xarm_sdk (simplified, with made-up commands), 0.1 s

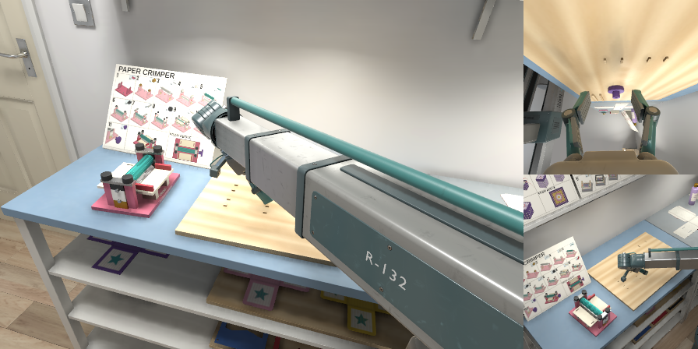R 385 -542 83, -66 -1 -75, 2 -100 -1, 67. Base. Camera 279 109 529, 17 -84 -52, -97 -23 5
arm.set_servo_cartesian([385.1, -542.0, 82.9, -179.6, 41.6, 1.4])
arm.set_gripper_position(592)
base.move(0.0, 0.0, 0.0)

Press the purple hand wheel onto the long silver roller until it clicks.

arm.set_servo_cartesian([318.2, -554.2, 65.9, -180.2, 51.1, 0.4])
base.move(0.1, 0.0, 0.0)
